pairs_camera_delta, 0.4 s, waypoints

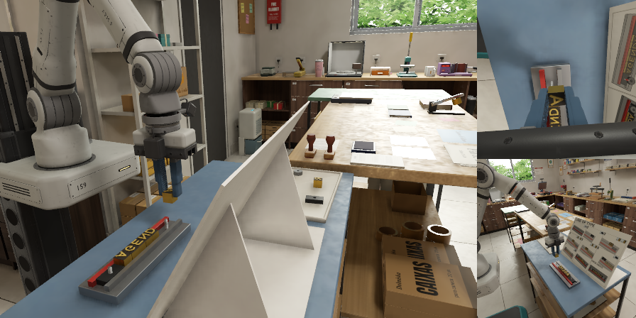R -135 60 670, 4 95 32, 94 8 -34, 21. Base. Camera 364, -3 -95 -31

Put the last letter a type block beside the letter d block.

position x=-21 y=+40 z=-20 rotation rx=-0.4 ry=+0.3 rz=+0.5 grip=-21 | base forward=+0 left=+0 turn_left=+0.0
